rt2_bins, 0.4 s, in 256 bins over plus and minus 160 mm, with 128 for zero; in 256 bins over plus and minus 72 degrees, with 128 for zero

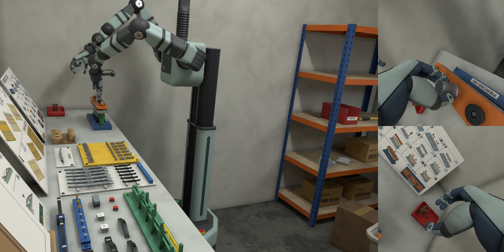R 550 -201 253, 1 0 -100, 100 2 1, 38, tips 13 14 104, 20 65 106, 5 65 105, -8 34 56. L 470 -59 156, 0 -1 -100, 21 98 -1, 18, tips 13 -20 104, 20 -51 105, 5 -51 106, -8 -35 48. Base. Camera 734 1629 470, -41 -87 -26, -91 40 8

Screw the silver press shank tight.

0 128 128 128 128 128 128 134 128 128 128 128 128 128 128 128 128 128 128 128 126 129 127 128 128 44 245 128 128 128 128 128 128 128 128 128 128 128 128 128 128 128
